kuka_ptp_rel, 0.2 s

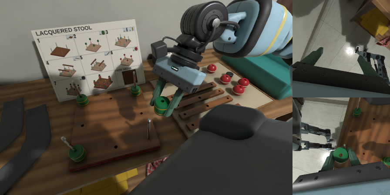R joints 124 77 -78 136 -60 76 -37, 341 -222 190, -5 50 -86, 100 10 0, 40. L joints -18 72 71 118 89 -114 12, 303 547 156, 0 0 -100, 0 -100 0, 110. Torso joints 364. Base. Head -39 47. Camera 191 -50 465, 53 -43 -73, -63 -78 0

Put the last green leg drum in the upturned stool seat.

R: PTP_REL {A1 -0.20, A2 -2.05, A3 -0.05, A4 -0.04, A5 -0.95, A6 -0.79, A7 1.85}
R: GRIP(30.3)
L: PTP_REL {A1 -0.02, A2 0.04, A3 -0.06, A4 -0.11, A5 -0.03, A6 0.07, A7 -0.07}
